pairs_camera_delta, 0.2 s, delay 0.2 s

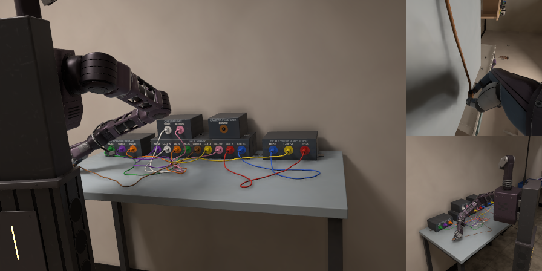R -522 116 1360, -57 58 58, -58 21 -79, 1, tips 13 30 104, 13 49 106, 5 37 56, -8 34 50, -18 33 45. Base. Camera 363, -8 -98 -19

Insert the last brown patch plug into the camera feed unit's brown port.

position x=-1 y=-9 z=-1 rotation rx=+0.0 ry=-0.1 rz=+0.0 grip=-1 thumb thumb_x=+1 thumb_y=+7 thumb_z=-2 index index_x=+2 index_y=-9 index_z=-3 middle middle_x=+0 middle_y=+1 middle_z=-3 ring ring_x=+0 ring_y=+1 ring_z=-2 little little_x=+0 little_y=+1 little_z=-1 | base forward=+0 left=+0 turn_left=+0.0
